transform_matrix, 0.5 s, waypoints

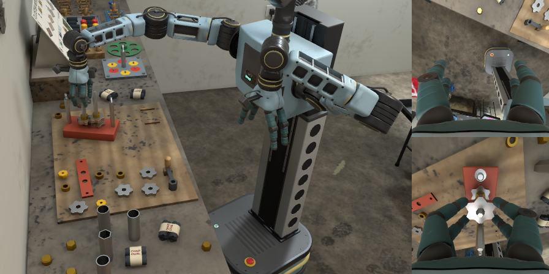R 599 -397 158, 0 0 -100, -62 -79 0, 40, tips 19 -28 131, 19 29 131, -19 29 131, -19 -29 131. L 377 294 364, 0 0 -100, 0 -100 0, 112, tips 19 66 131, 19 -66 131, -19 -66 131, -19 66 131. Base. Camera 1104 984 1051, -50 -64 -59, -81 58 6
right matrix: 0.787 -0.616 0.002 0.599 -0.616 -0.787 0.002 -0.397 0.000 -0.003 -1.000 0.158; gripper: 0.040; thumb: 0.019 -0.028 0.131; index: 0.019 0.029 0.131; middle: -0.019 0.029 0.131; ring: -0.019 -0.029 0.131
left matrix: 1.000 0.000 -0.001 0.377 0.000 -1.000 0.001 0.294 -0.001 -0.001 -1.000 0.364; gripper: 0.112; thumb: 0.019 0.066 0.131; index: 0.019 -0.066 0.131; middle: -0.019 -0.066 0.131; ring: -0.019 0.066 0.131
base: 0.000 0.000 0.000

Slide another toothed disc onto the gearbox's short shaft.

right matrix: 0.788 -0.616 0.004 0.598 -0.616 -0.788 0.003 -0.397 0.001 -0.004 -1.000 0.110; gripper: 0.025; thumb: 0.019 -0.015 0.127; index: 0.019 0.008 0.125; middle: -0.018 0.008 0.125; ring: -0.018 -0.009 0.125
left matrix: 1.000 0.000 -0.002 0.377 0.000 -1.000 0.001 0.294 -0.002 -0.001 -1.000 0.364
